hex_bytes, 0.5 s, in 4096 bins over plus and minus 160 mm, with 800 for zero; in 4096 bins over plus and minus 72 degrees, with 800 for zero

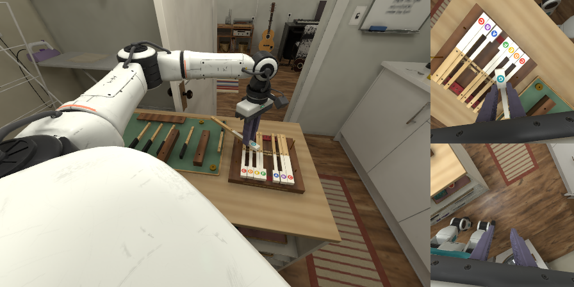R 372 274 -138, 0 100 0, 66 0 -75, 40. L 124 401 433, 0 100 0, -75 0 -66, 21. Base. Head 48 44. Camera 1349, 0 70 72, 100 0 0

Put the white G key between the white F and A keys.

800800800800800800B06C1278680C7FF7FCC36FFE800800800800800
